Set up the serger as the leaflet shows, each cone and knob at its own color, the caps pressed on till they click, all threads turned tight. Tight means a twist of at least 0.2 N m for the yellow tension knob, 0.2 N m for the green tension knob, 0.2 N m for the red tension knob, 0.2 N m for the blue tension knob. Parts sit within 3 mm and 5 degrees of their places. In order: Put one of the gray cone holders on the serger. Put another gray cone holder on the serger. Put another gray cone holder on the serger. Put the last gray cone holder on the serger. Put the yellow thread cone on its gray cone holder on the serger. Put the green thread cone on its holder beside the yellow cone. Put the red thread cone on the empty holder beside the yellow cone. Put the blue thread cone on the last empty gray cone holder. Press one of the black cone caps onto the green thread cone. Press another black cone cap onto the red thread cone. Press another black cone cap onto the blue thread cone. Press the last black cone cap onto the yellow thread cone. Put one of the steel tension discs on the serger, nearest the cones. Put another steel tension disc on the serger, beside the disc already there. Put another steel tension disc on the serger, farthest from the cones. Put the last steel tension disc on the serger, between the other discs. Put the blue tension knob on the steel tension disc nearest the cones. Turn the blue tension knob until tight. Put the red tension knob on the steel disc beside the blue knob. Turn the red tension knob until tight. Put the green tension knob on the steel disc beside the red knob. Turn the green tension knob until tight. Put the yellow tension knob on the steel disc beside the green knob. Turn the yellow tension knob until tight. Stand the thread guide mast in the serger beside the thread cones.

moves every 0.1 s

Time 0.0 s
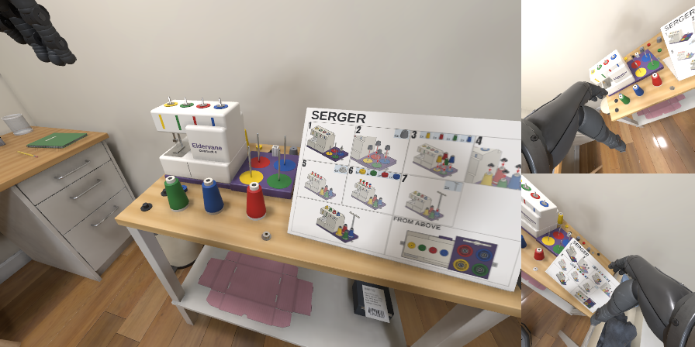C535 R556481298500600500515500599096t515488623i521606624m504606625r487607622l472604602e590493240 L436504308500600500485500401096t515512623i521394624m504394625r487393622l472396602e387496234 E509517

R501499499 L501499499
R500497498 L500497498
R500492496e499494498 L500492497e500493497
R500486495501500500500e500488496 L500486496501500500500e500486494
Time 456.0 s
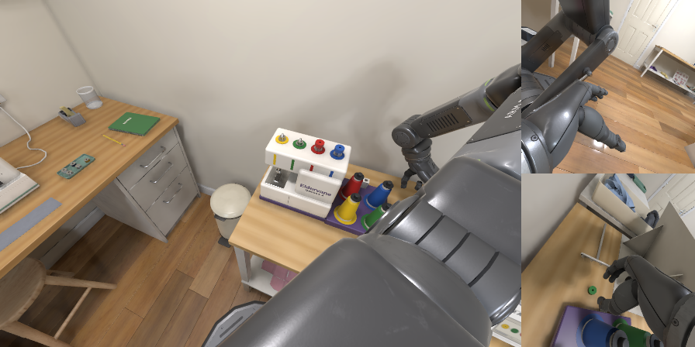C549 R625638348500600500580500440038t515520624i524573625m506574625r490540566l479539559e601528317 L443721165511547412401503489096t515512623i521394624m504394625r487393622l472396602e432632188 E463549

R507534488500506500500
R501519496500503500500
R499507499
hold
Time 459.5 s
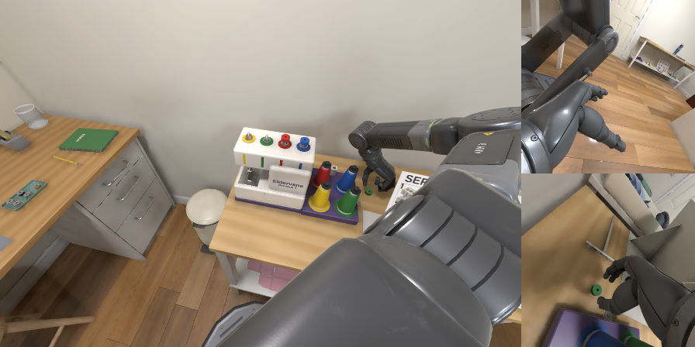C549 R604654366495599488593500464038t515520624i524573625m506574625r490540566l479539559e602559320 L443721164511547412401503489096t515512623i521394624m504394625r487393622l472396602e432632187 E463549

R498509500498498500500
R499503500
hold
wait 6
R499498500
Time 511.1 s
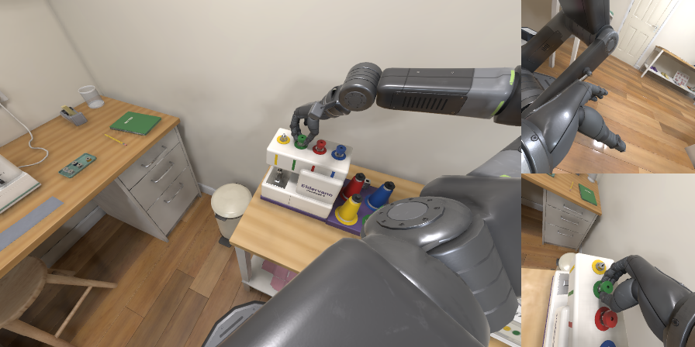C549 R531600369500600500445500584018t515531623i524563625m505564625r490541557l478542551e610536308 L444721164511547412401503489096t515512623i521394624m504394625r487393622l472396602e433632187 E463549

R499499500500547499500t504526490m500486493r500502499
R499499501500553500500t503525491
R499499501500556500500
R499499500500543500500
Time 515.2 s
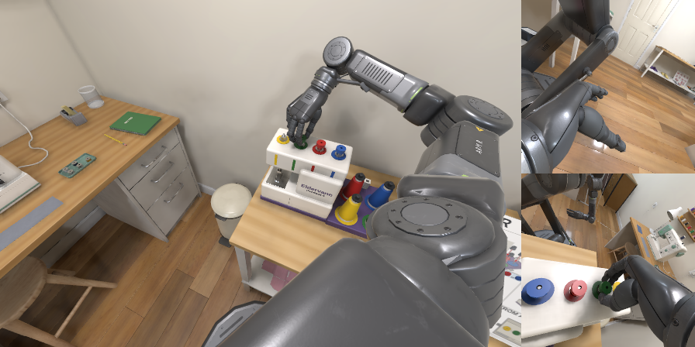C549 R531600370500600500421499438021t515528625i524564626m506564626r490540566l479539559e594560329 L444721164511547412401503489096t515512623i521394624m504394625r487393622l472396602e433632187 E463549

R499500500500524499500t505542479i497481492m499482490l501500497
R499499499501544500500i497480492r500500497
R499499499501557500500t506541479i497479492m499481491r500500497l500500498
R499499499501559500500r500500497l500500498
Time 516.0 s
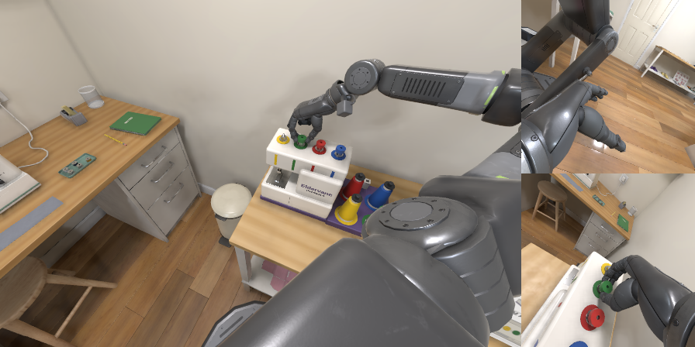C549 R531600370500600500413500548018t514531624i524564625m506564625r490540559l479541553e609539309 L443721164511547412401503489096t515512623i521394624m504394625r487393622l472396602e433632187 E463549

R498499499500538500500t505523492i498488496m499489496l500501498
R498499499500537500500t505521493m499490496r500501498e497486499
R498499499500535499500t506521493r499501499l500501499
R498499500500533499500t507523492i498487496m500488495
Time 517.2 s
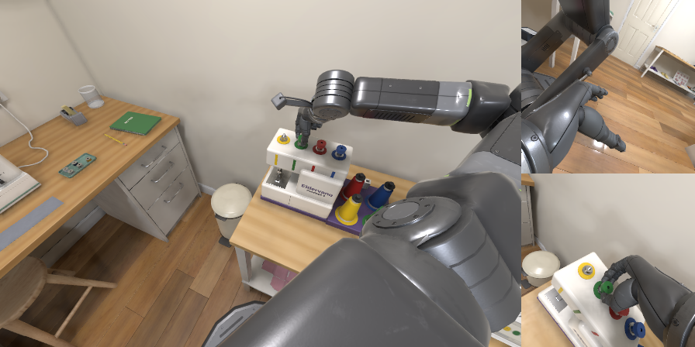C549 R531600369499600501502499600018t512531624i524562625m506565625r490543556l478542551e605547318 L444721164511547412401503489096t515512623i521394624m504394625r487393622l472396602e433632187 E463549

Rt511523492i498489496
R500499500m500487495
hold
hold
R499499500499515499500
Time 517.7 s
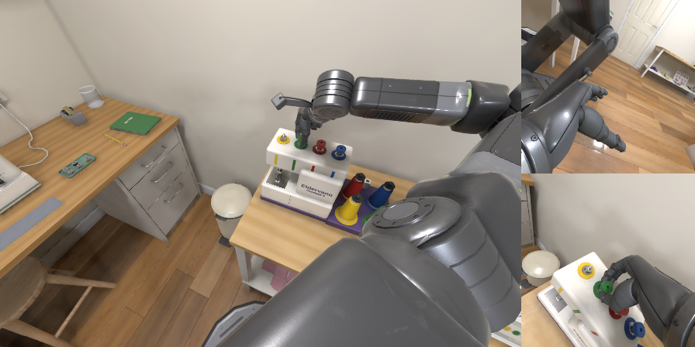C549 R531600369499600501503500600018t514531624i525563625m507565625r489543556l478542551e605547318 L444721164511547412401503489096t515512623i521394624m504394625r487393622l472396602e433632187 E463549

R499499500499528499500
R499499500500525499500m499486494
R501499500500512499500i497488496m498484493
R502499499t502521492m498483492
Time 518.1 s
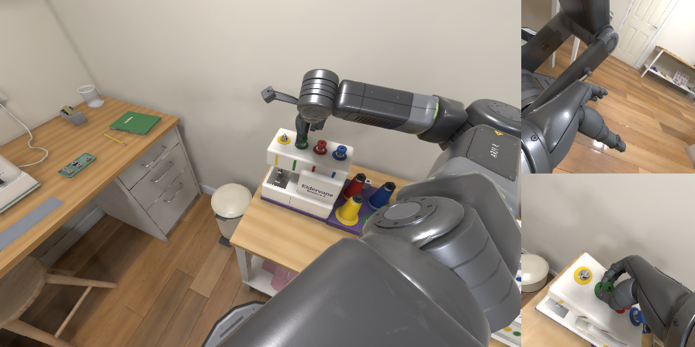C549 R530600369499600500528500596014t521534624i524560625m506566625r489543556l478542551e600559324 L444721164511547412401503489096t515512623i521394624m504394625r487393622l472396602e433632187 E463549

hold
Rt499521491m500483492
hold
hold
R503499498500502499500t499510497i499495498m499491497
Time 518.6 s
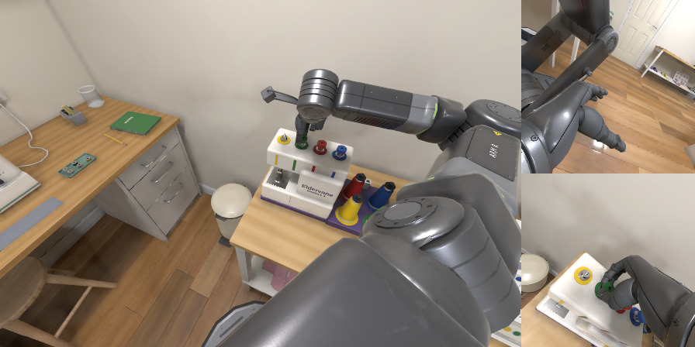C549 R530600369499600500528500596013t522534623i524560625m507566625r489543556l478542551e600559324 L444721164511547412401503489096t515512623i521394624m504394625r487393622l472396602e433632187 E463549

Rt500500501i500499500m499500500
Rt500499500i500501500m499501500
R503499499499500499500t500499500i500501500m500501500
Rt499498499i499501499m500501499
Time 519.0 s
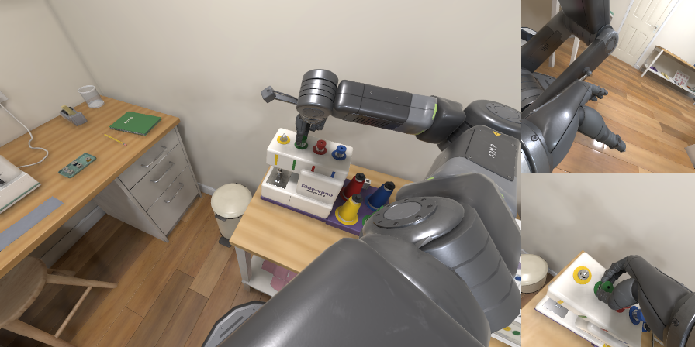C549 R530600369500600500529500596019t522532624i525563625m506568626r489543556l478542551e599560324 L444721164511547412401503489096t515512623i521394624m504394625r487393622l472396602e433632187 E463549

R501498500500501499500i499501499m500502499
R500490500500500499500t496490500i499508500m500507500r500498504l501498502
R502480503500498500500t494488501i499509500r500499503l500499503
R513474513500493500500t494490501i499509500m500502500r500498507l501498505
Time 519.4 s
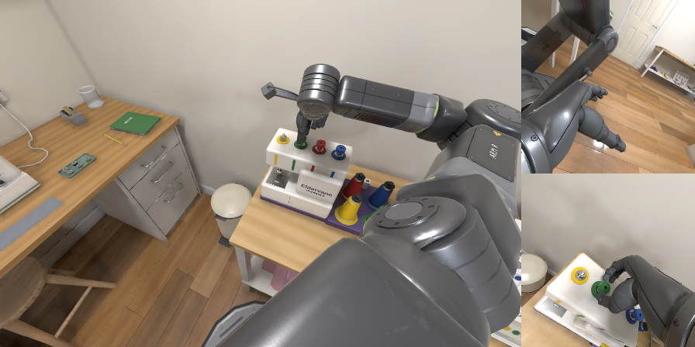C549 R531597370500600500529500596034t519523624i524571625m506574625r490541559l478541553e599559324 L444721164511547412401503489096t515512623i521394624m504394625r487393622l472396602e433632187 E463549

R524474524500488500500t497497500i500503500l500499504
R534482533499484500500m500499500r500500504
R538491537499481500500t499501500i500498500r500500502l500500502
R539498539500480500500r500500502
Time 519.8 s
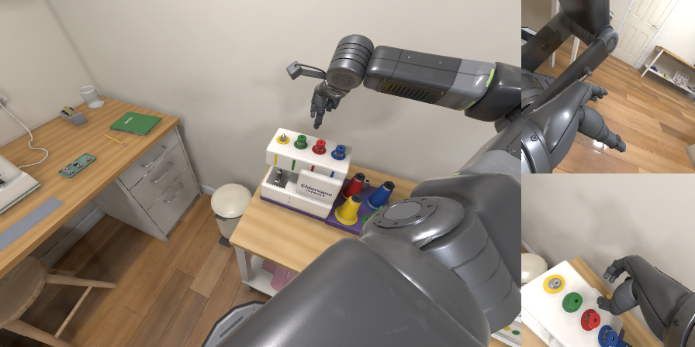C549 R543590381500600499509501600038t516520624i524574625m506573625r490541564l478540557e607540314 L443721165511547412401502489096t515512623i521394624m504394625r487393622l472396602e433632188 E463549

R539501539501480500500l501500502
R540502540501482500500r500500502e505493489
R540502538501483500500e503503496
R531502531501487500500l500499501
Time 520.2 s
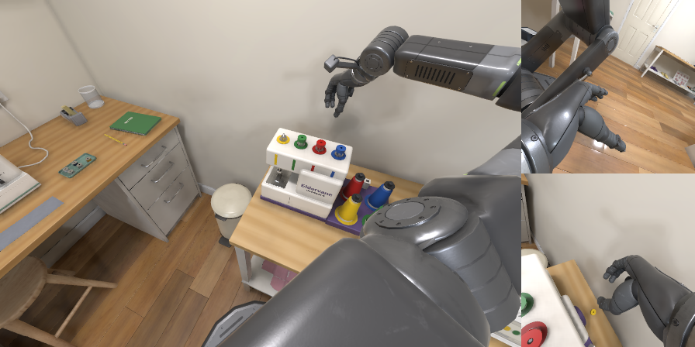C549 R559590396500600499484501599038t515520624i523573625m506573625r490541566l479540559e609536309 L443721165511547412401503489096t515512623i521394624m504394625r487393622l472396602e433632187 E463549

R521501521501492500500
R509500511
R503499504
hold
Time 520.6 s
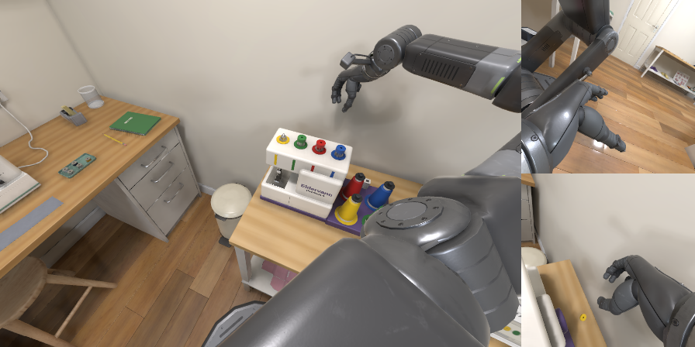C549 R565591401500600500477500597038t515520624i523573625m506573625r490541566l478539560e609537310 L443721164511547412401503489096t515512623i521394624m504394625r487393622l472396602e432632187 E463549

hold
hold
B499500500
B492503500
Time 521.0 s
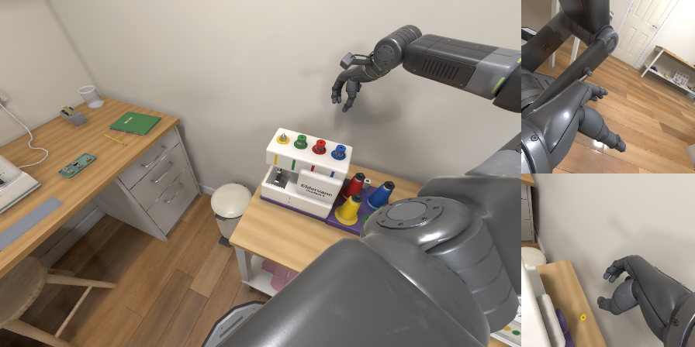C549 R565591401500600500478500597038t515520624i523573625m506573625r490541566l478539560e609537310 L443721164511547412401503489096t515512623i521394624m504394625r487393622l472396602e433632187 E463549

B479508499
R499498497500499500500 B466513498
B462514498
B467513498
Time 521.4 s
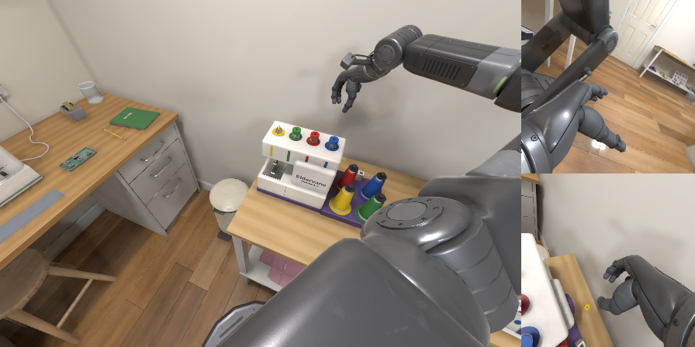C549 R565591401500600500477500597038t515520624i523573625m506573625r490541566l478539560e609537309 L443721164511547412401503489096t515512623i521394624m504394625r487393622l472396602e433632186 E463549

B480508499
hold
hold
R497503507
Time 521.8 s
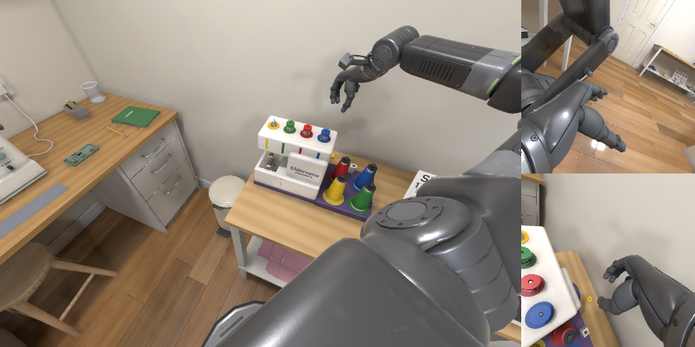C549 R564591403500600500477500597038t515520624i523573625m506573625r490541566l478539560e608539312 L443721166511547412401503489096t515512623i521394624m504394625r487393622l472396602e432632189 E463549

hold
hold
hold
hold
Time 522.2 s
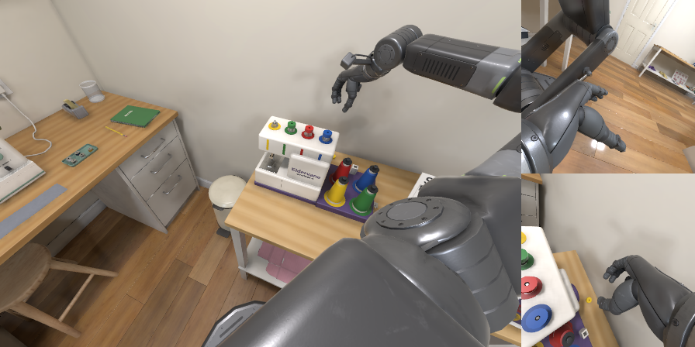C549 R565591401500600500477500597038t515520624i523573625m506573625r490541566l478539560e609537310 L443721164511547412401503489096t515512623i521394624m504394625r487393622l472396602e432632187 E463549

hold
hold
hold
hold
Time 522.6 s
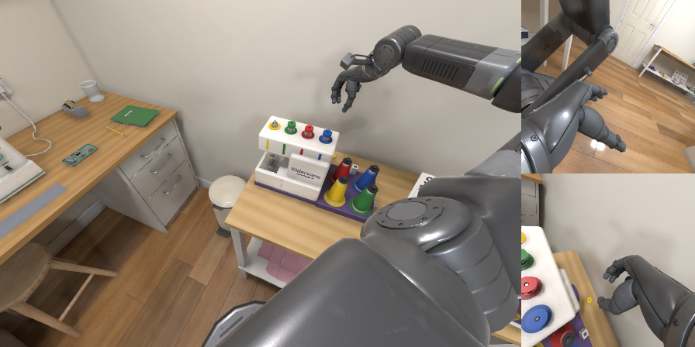C549 R565591401500600500477500597038t515520624i523573625m506573625r490541566l478539560e609538310 L443721164511547412401503489096t515512623i521394624m504394625r487393622l472396602e433632187 E463549

R503507503500499500500
R509518508500498500500
R517533515500496500500
R523542520500494500500
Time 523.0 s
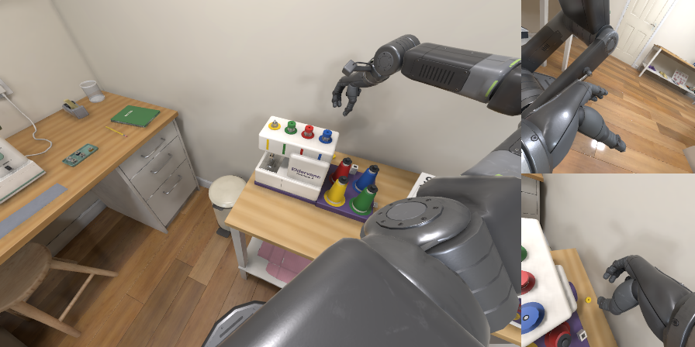C549 R568597404500600500474500597038t515520624i523573625m506573625r490541566l478539560e608540311 L443721165511547412401503489096t515512623i521394624m504394625r487393622l472396602e433632187 E463549

R525549521500493500500
R524550520500493499500
R519553516501492499500
R513555511501492499500
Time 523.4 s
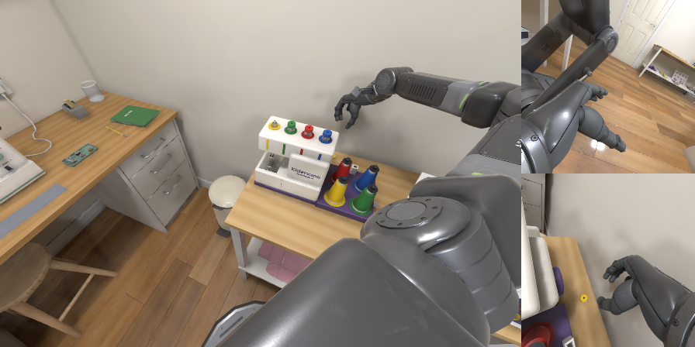C549 R578618412500600499464500593038t515520624i523573625m506573625r490541566l478539560e605549317 L443721164511547412401503489096t515512623i521394624m504394625r487393622l472396602e432632187 E463549

R507558507501492499500
R504559504500492499500
R502560502500492500500
R501557501500493500500
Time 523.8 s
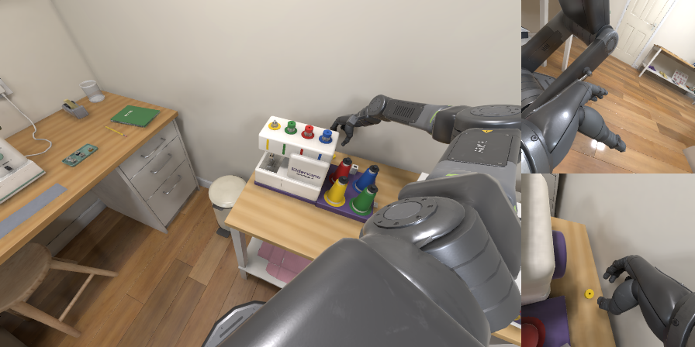C549 R581641414500600499455500589038t515520624i523573625m506573625r490541566l478539560e599561323 L443721164511547412401503489096t515512623i521394624m504394625r487393622l472396602e432632187 E463549

R500546501
R499531500501498499500
R499515500
hold
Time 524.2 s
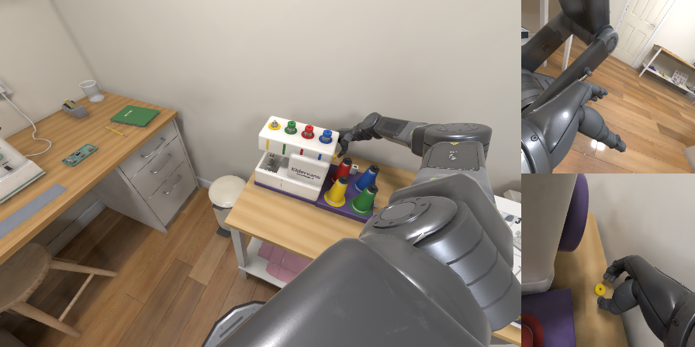C549 R581655414500600500451500587038t515520624i523573625m506573625r490541566l478539560e595571326 L443721164511547412401503489096t515512623i521394624m504394625r487393622l472396602e432632187 E463549

hold
R498499500
hold
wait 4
R499498500
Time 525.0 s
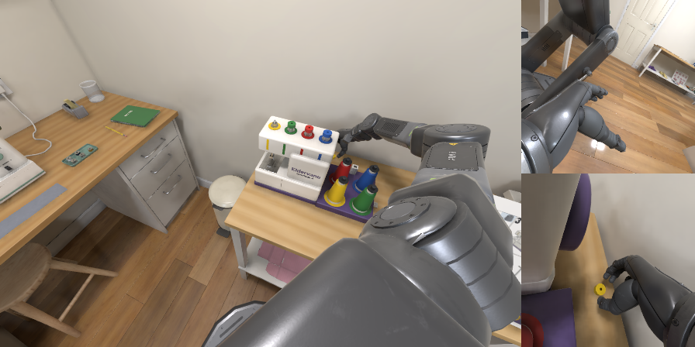C549 R581655414500600500451500587038t515520624i523573625m506573625r490541566l478539560e595571326 L443721164511547412401503489096t515512623i521394624m504394625r487393622l472396602e433632187 E463549

hold
hold
hold
R499509500
R499518501
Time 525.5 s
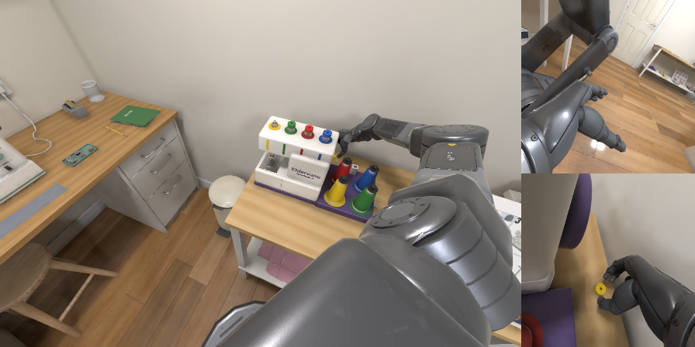C549 R581657414500600500451500587038t515520624i523573625m506573625r490541566l478539560e594572326 L443721164511547412401503489096t515512623i521394624m504394625r487393622l472396602e433632187 E463549

R499519501
R499512501
hold
hold
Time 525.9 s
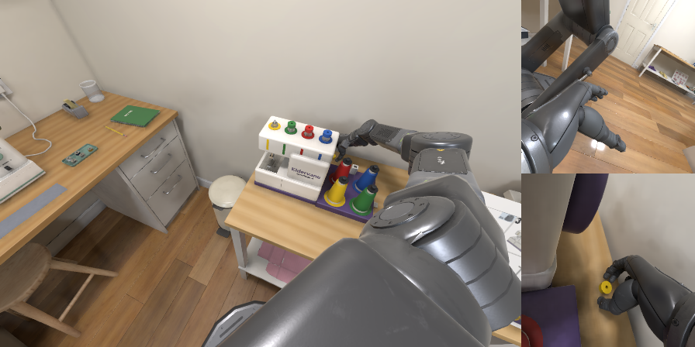C549 R581662414500600500451500587038t515520624i523573625m506573625r490541566l478539560e592577327 L443721164511547412401503489096t515512623i521394624m504394625r487393622l472396602e433632187 E463549

hold
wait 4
Rt500505500i500495500m500495500
Rt500511500i500490500m500489500
Rt500511500i500489500m500489500
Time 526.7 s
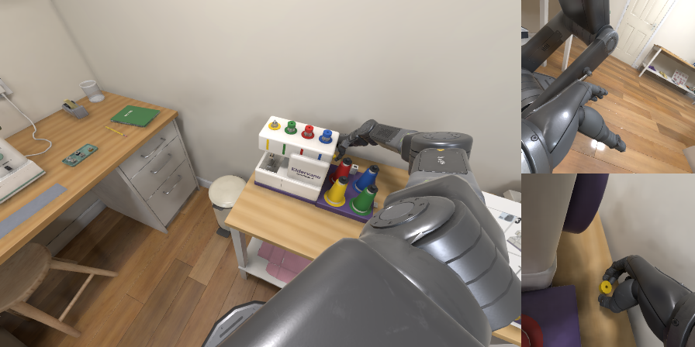C549 R581662414500600500451500587024t515527624i524566625m506566625r490541566l478539560e592577327 L443721164511547412401503489096t515512623i521394624m504394625r487393622l472396602e433632187 E463549

Rt501506499i500498500m500497499r500500499l501500499
Rt502515495i499494498m500495497r500500497l501500497
Rt503526490i498489496m500490495
R499494500499499500500t502525490i498487495m500488495r500500497l501500497
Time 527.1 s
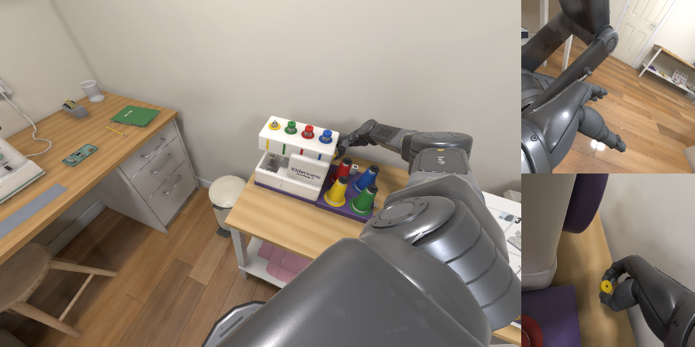C549 R581662414500600500451500587019t516531623i524566625m506565625r490540564l479539557e592577327 L443721164511547412401503489096t515512623i521394624m504394625r487393622l472396602e433632187 E463549

R499485500499498500500t502524491i498485495m499487495r500500497l501501497
R498469500500495500500m499487495
R496455499500490500500r500500497l500500498
R494444499500485500500l500500498
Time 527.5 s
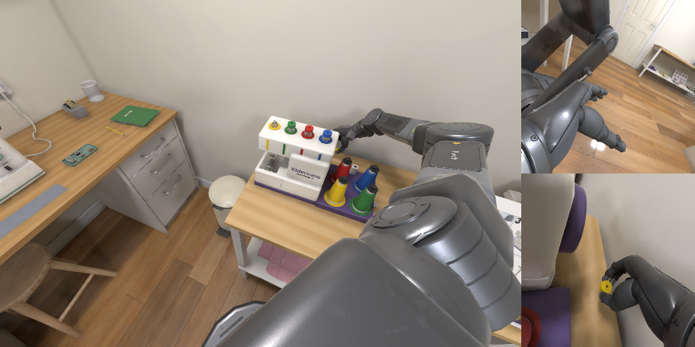C549 R581649414500600500443500582019t515531624i524565625m506564625r490540560l479540554e595570326 L443721164511547412401503489096t515512623i521394624m504394625r487393622l472396602e432632187 E463549

R492442498500482500500t503525491r500501497l500500498
R489444497500481500500
R486448496500481500500r500501498l500501498
R483450496500480500500
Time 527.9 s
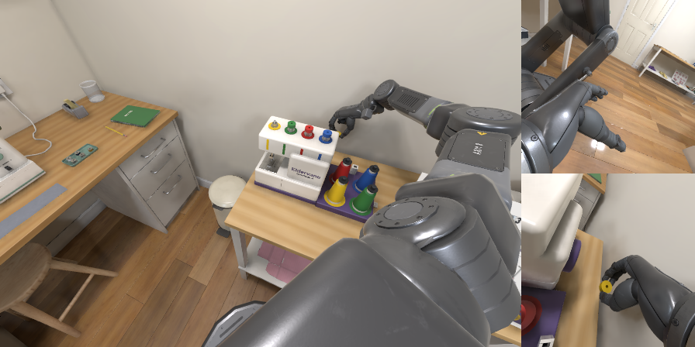C549 R576628413500600500424500565019t515531624i524565625m506564625r490541558l479540552e598562325 L443721164511547412401503489096t515512623i521394624m504394625r487393622l472396602e432632187 E463549

R480454494499480500500r500501498
R478457494499480500500
R475461493499480500500
R471464492500480500500e491498510
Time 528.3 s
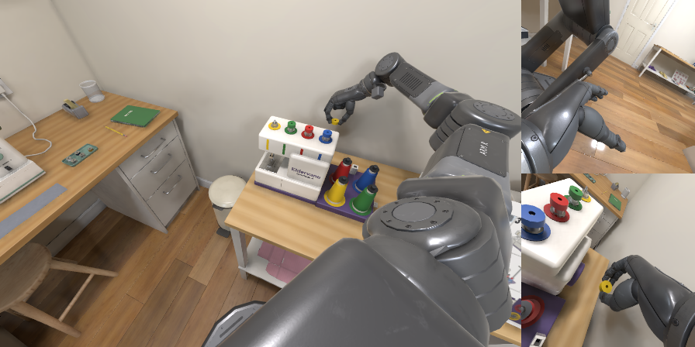C549 R568612410500600500409500542019t515531624i524565625m506564625r490542556l478541551e596561326 L443721164511547412401503489096t515512623i521394624m504394625r487393622l472396602e432632187 E463549

R468467490500480500500e490499510
R465471489500480500500e489499510
R462474488499480500500
R460478488499480500500
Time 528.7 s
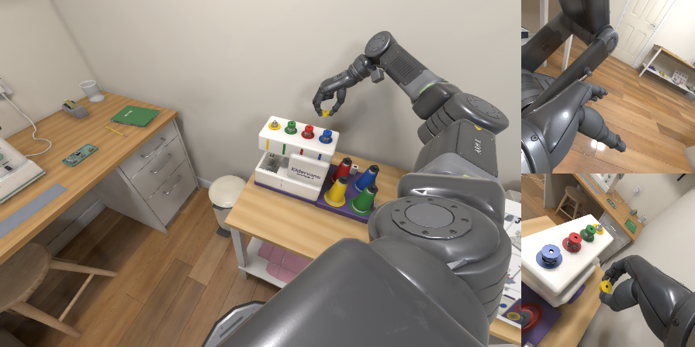C549 R555601406501600500401501516019t515531624i524565625m506564625r490542556l478541551e592560330 L443721164511547412401503489096t515512623i521394624m504394625r487393622l472396602e433632187 E463549

R458480488500480500500
R455483487500480500500
R453484486500480500500
R451486485499480500500
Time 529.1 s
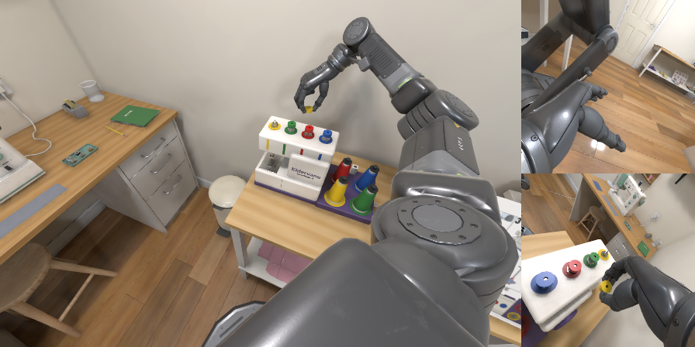C549 R538594401501600501401501488019t515531624i524565625m506564624r490542556l478541551e585562336 L443721164511547412401503489096t515512623i521394624m504394625r487393622l472396602e433632187 E463549

R449486484499481500500
R447489484499482500500
R445494484500483500500e471502514
R453501486500485501500
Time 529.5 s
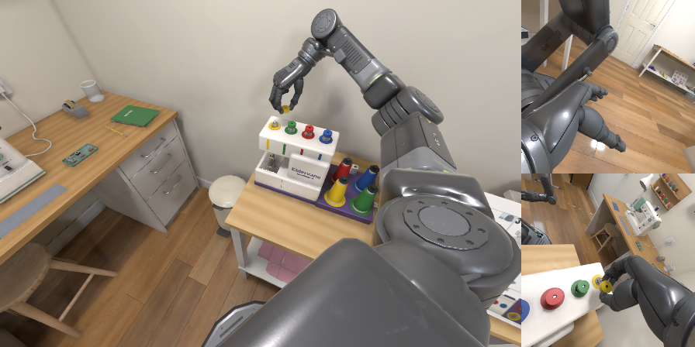C549 R517591394501600500407501464019t515531624i524565625m506564625r490542556l478541551e574563342 L444721164511547412401503489096t515512623i521394624m504394625r487393622l472396602e433632187 E463549

R470510491500491501500
R487513496500496500500
hold
R499501499500499500500t502525491m500489496r499501499l500501500
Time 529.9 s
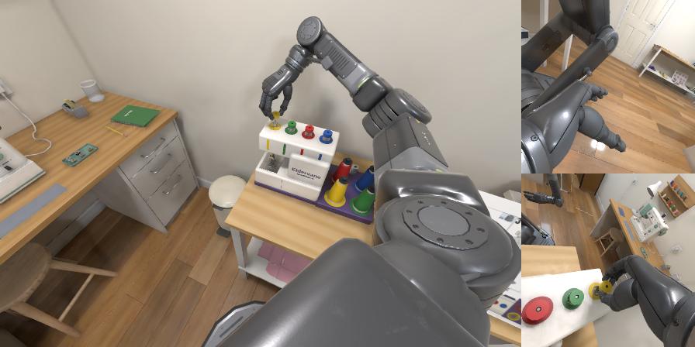C549 R512595393500600500409500459019t515531624i524565625m506564625r490542556l478541551e570565343 L444721164511547412401503489096t515512623i521394624m504394625r487393622l472396602e433632187 E463549

hold
hold
R499499500
hold
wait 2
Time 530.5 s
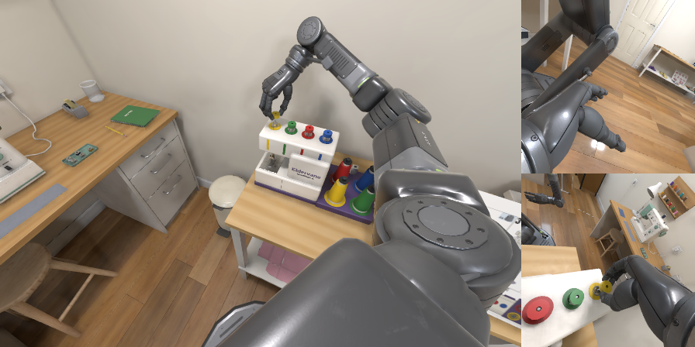C549 R512595393500600500409500458019t514531624i524565625m506564625r489543556l478542551e570565343 L444721164511547412401503489096t515512623i521394624m504394625r487393622l472396602e433632187 E463549

R499502500499500501500
R499505501
R499505501499500501500
hold
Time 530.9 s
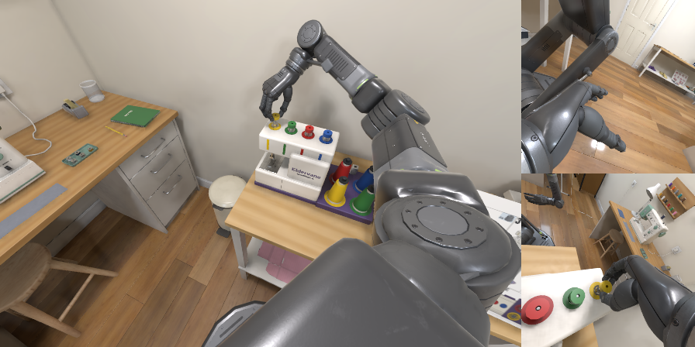C549 R512596393499600499409498458019t514531624i524565625m506564625r489543556l478542551e570565343 L444721164511547412401503489096t515512623i521394624m504394625r487393622l472396602e433632187 E463549

hold
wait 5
R499499499500500501500
R499502499
R499505499
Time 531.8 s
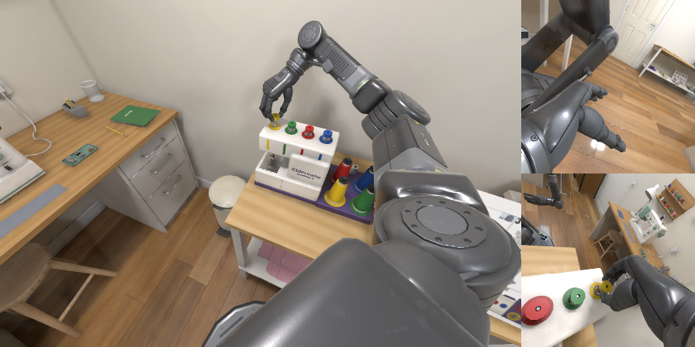C549 R512597393498600499409498458019t514531624i524565625m506564625r489543556l478542551e570566343 L444721164511547412401503489096t515512623i521394624m504394625r487393622l472396602e433632187 E463549

R499507500
R499506500
R499504500
hold
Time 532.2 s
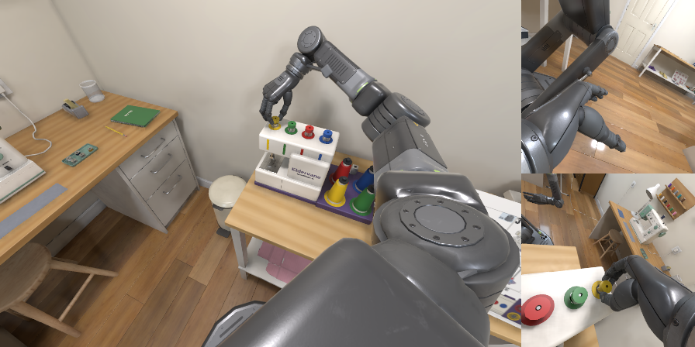C549 R512599393498600499409497458019t514531624i524565625m506564625r489543556l478542551e570567343 L444721164511547412401503489096t515512623i521394624m504394625r487393622l472396602e433632187 E463549

hold
R499500499501500498500t505535483i497480493m499482492
R499500499501504497500t506538481i497479492m499481491
R499500499501523498500t506539480i497477491m500480490
